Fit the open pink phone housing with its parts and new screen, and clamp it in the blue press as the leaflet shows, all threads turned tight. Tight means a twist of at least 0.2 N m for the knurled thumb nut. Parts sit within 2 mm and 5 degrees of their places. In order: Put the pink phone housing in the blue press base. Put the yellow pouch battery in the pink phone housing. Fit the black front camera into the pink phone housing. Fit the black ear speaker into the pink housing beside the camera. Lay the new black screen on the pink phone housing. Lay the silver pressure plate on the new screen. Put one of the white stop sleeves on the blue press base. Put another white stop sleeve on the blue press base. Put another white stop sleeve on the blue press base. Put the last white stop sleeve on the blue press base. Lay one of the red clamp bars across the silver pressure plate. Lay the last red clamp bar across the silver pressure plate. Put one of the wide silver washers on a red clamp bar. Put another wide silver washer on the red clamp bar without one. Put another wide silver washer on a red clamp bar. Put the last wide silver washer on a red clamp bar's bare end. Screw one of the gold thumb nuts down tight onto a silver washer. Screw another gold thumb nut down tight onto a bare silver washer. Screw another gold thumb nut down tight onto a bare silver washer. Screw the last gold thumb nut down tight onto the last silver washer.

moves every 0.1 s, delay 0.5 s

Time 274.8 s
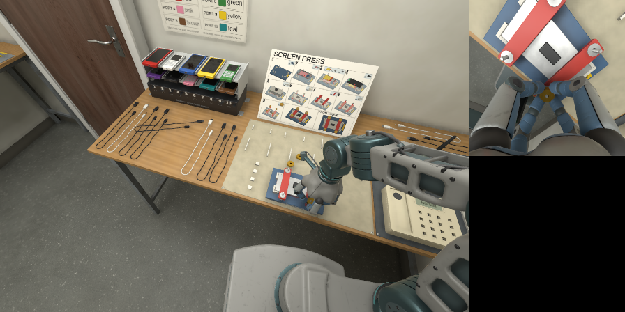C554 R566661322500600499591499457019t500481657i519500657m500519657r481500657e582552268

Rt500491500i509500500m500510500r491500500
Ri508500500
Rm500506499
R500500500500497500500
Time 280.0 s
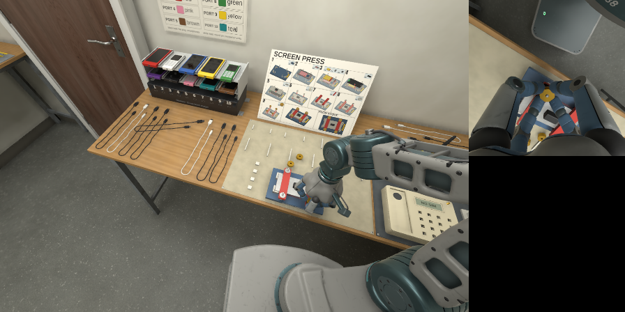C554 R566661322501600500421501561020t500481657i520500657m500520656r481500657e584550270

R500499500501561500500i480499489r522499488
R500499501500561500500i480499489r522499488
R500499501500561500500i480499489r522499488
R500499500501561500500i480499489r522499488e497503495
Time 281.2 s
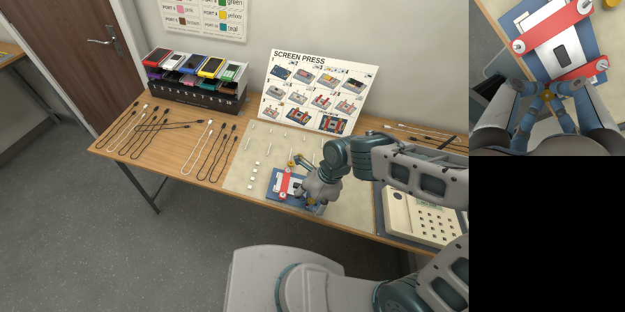C554 R566661322500600499599500485020t500481657i520500657m500520656r481500657e582552267

Rt500496500i504500500m500504500r496500500
Rt500491500i509500500m500509500r490500500
Rt500490500i509500500m500510500r490500499
Rt500493500i506500500m500505501r493500500
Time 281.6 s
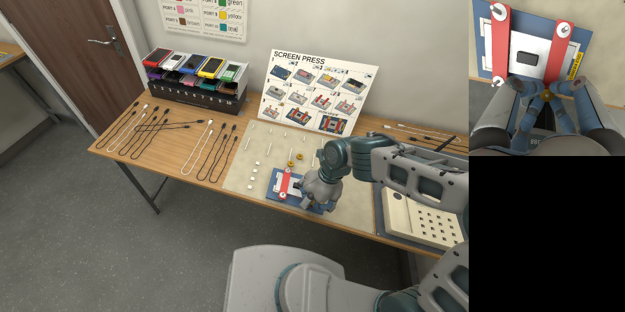C554 R566661323500600500559500419020t500481657i520500657m500520656r481500657e581553266

R500500500499497500500t500498500m500502501
R500500500499478500500
R500500500500455500500
R500500500500442500500
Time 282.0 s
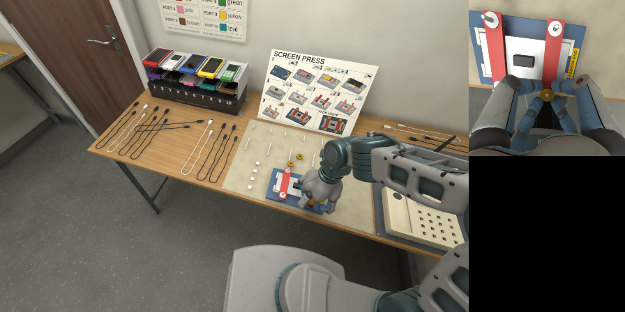C554 R566661322500600500554500416033t500474657i526500657m500526657r474500658e581553266

R500500500500439500500
R500500501500438500500
R501500500500438500500e500499500
R500500500500439500500
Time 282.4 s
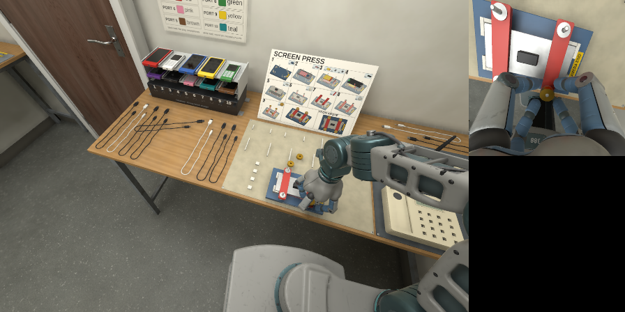C554 R566661322500600499571500429041t500470657i530500657m500530657r470500657e581553266

R500500499500439500500
R500500501500438500500
R500500500500439500500
R500499500499439500500
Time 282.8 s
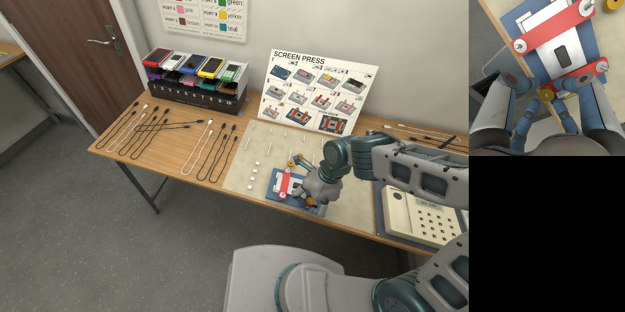C554 R566661322500600500599500510041t500470657i530500657m500530658r470500657e583552268

R500500500499439500500
R500500500500439500500
R500500500500439500500
R500500500500438500500
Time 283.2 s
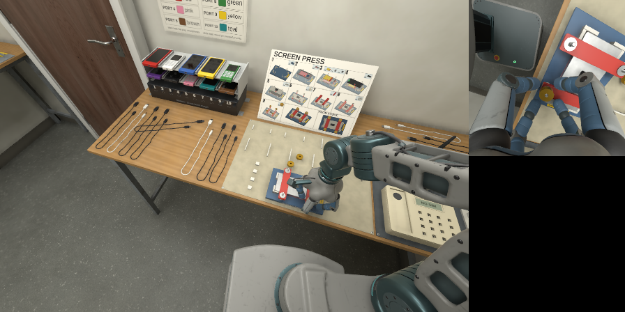C554 R566661322500600500555500584041t500470657i530500657m500530658r470500657e583551268

R500500500500438500500
R500500500500439500500
R500500500500439499500e499501499
R499500500500438499500
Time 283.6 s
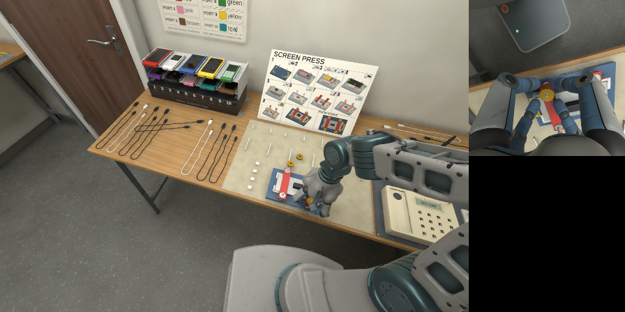C554 R566661322500600500470500596041t500470657i530500657m500530658r470500657e584550269

R500500499500438500500
R500500501500439500500
R500500501500439500500
R500499500500439500500
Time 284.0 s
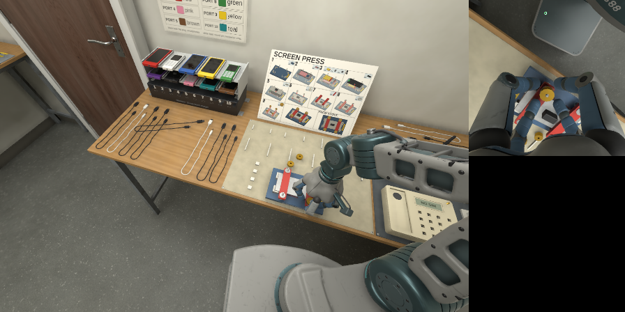C554 R566661322500600500407500537041t500470657i530500657m500530658r470500657e585550270

R500500500500439500500t500504500i497500500m500495500r505500500
R500500500500439500500
R500500500500441500500t500505500i496500501m500495500r505500500
R500500499500461500500t500505500i496500501m500495500r505500500
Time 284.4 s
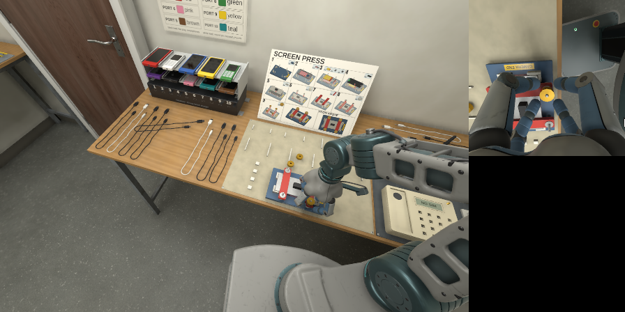C554 R566661322500600500413500451041t500470657i530500657m500530658r470500657e585550270

R500500500500484500500t500505500i496500500m500495500r505500500
Rt500505500i495500500m500495500r505500500
Rt500505500i494500500m500495500r505500500
Rt500499500m500499500r501500500
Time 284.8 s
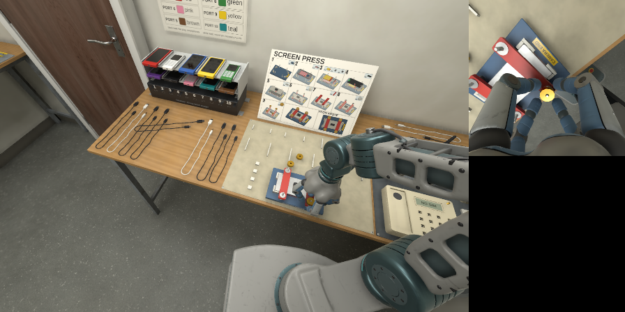C554 R566660323500600500482500402034t500474657i528500657m500526658r473500658e585549270

R500500500500511500500t500501499i499500499m500498499r502500499
R500500500500534500500t500507497i492500496m500490495r510500496
R500500500500553500500t500513494i484500491m500481491r518500491
R500500500500560499500t500516492i478500488m500476487r523500487
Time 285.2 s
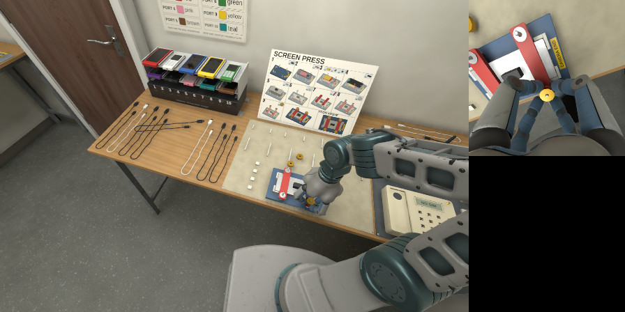C554 R566661322500600500507500400025t500479658i523500658m500522658r478500658e585549271

R500500500500561499500r522500488
R500500500500561500500t500514493m500478488e498502497
R500499500500561500500
R500499499501561500500
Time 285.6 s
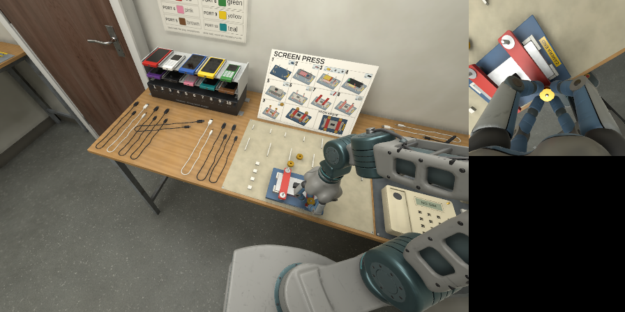C554 R566660322500600500476500403021t500480657i521500657m500520657r480500657e585549270

R500500500500561500500
R500499500500561500500
R500499500500561500500
R500499500500561500500
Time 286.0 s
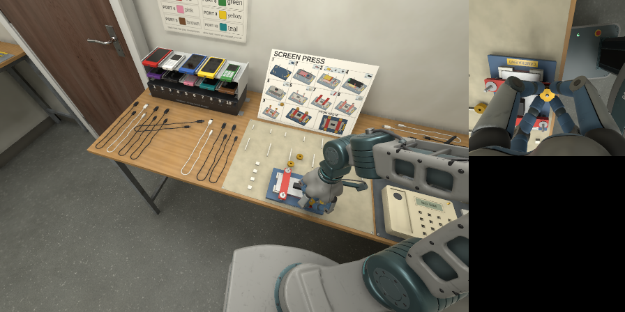C554 R566661322500600500410500457020t500481657i520500657m500519657r481500657e585550270

R500499500500561500500
R500499500500561500500e497502497
R500499500500561500500
R500499500501561500500
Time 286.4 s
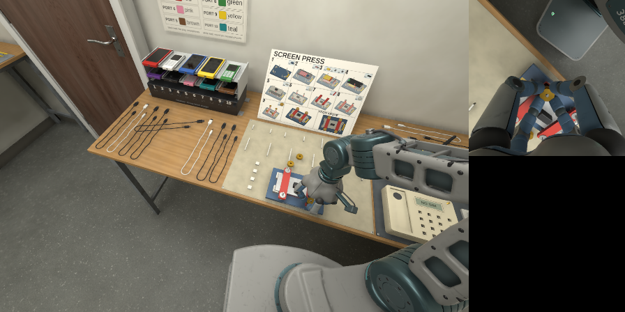C554 R566661322500600500409500542020t500481657i519500656m500519657r481500657e584550270

R500499500500561500500
R500499500500561500500
R500499500500561500500
R500499500501561500500e497503495
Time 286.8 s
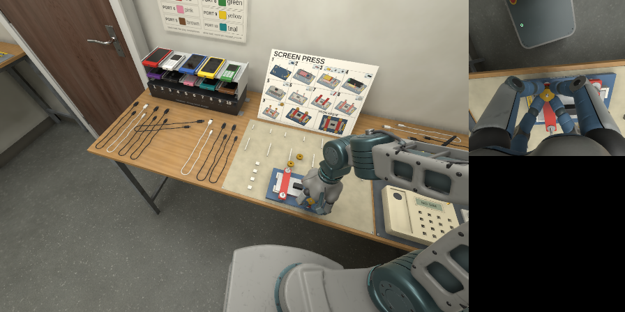C554 R566661322501600500475500597020t500481657i519500657m500519657r481500657e584550269

R500499500501561500500
R500499500501561500500
R500499501500561501500
R500499500500561500500
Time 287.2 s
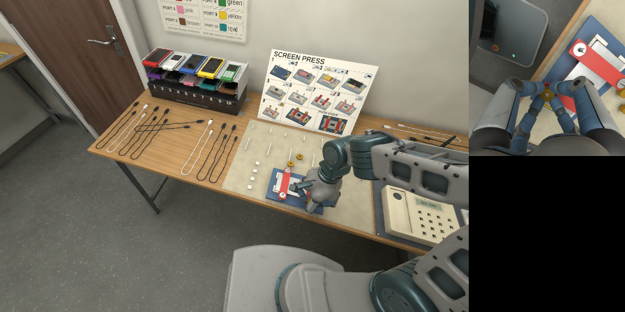C554 R566661322501600499559500581020t500481657i519500656m500519657r481500657e583551269

R500499500501561500500
R500499500501561500500e496503494
R500499500500551500500t500508497i489500495m500487494r512500494
R500499500500531500500t500501500i499500500m500499500r501500500
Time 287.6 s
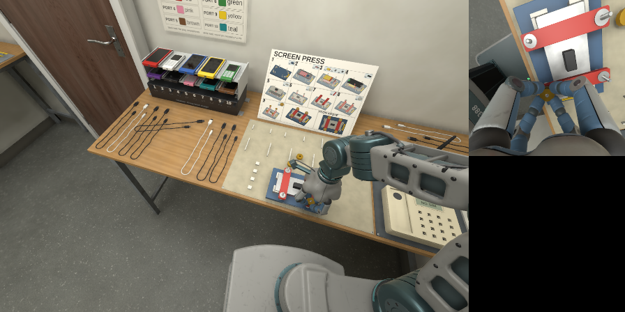C554 R566661322501600499600499506020t500481657i519500656m500519657r481500657e582552268

R500499500500513500500t500498500i502500500m500502500r498500500
Rt500496500i504500500m500504500r496500500
Rt500491499i509500499m500509499r491500499
Rt500491500i509500500m500509500r491500500
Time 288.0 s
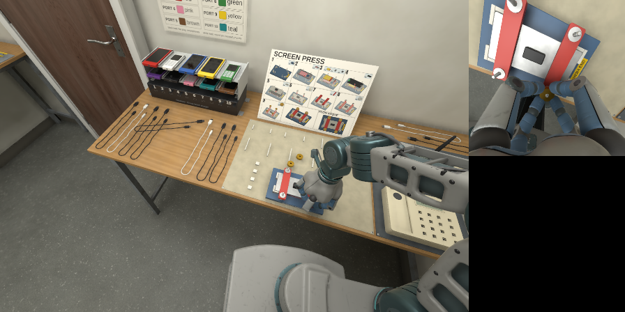C554 R566661322500600500569500428020t500481657i520500657m500519657r481500657e581553267

Rt500494500i506500500m500506500
R500500500500497500500
R500500500500478500500r499500500
R500500500500455500500
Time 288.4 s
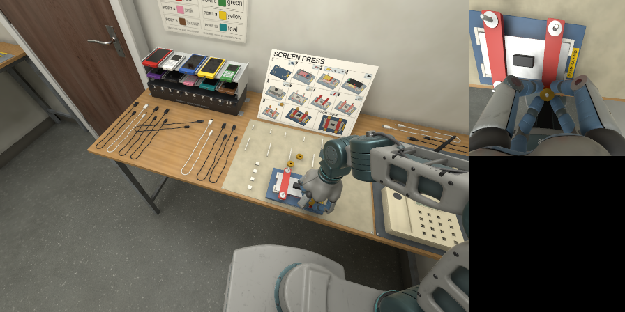C554 R566661322500600500554500416026t500478657i523500657m500522658r478500657e581553266

R500500500500442500500i500500501
R500500500500439500500
R500500500500438500500
R500500501500438500500e501500501
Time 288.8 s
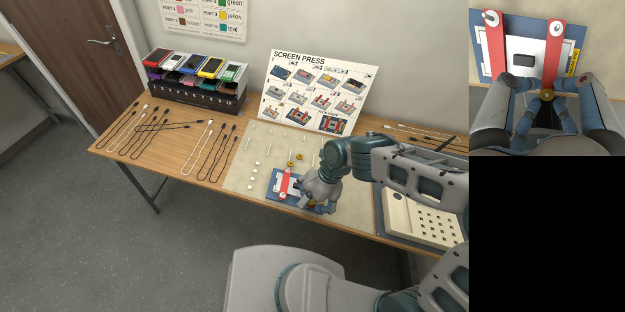C554 R566661322500600500558500419041t500470657i530500657m500530658r470500657e581553266

R500500500499438500500
R500500500499439500500
R501500500500439500500
R500500500500439500500
